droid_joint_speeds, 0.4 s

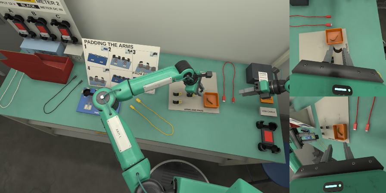R joints 89 49 -78 98 118 -70 38, 603 -139 174, 0 66 -75, 15 -74 -66, 34. L joints 95 42 -88 102 -66 63 -44, 584 67 150, -1 -59 -81, -98 15 -10, 28. Torso joints 552. Base. Camera 145 271 996, 38 9 -92, 20 -98 -1

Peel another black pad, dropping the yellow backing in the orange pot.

[0.06, -0.29, -0.07, -0.03, -0.30, -0.11, -0.33, 0.69, 0.02, 0.44, 0.01, 0.10, 0.00, 0.34, -0.47, 0.76, 0.006, 0.000, 0.000, 0.000]
